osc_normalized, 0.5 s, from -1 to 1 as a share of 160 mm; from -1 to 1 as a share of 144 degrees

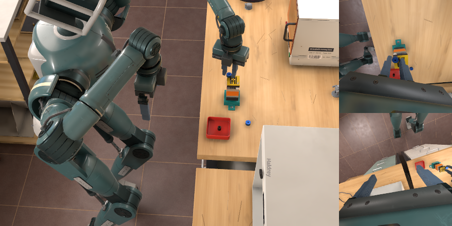R 320 -206 372, 0 0 -100, 0 100 0, 110. L 496 139 127, 0 0 -100, 97 -22 0, 22. Base. Camera 586 -1044 1448, -15 59 -79, 98 20 -4

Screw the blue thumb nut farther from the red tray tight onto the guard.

[0.000, 0.000, 0.000, 0.000, 0.000, 0.000, -1.00, 0.000, 0.000, 0.000, 0.000, 0.000, 0.130, 0.60, 0.000, 0.000, 0.000]
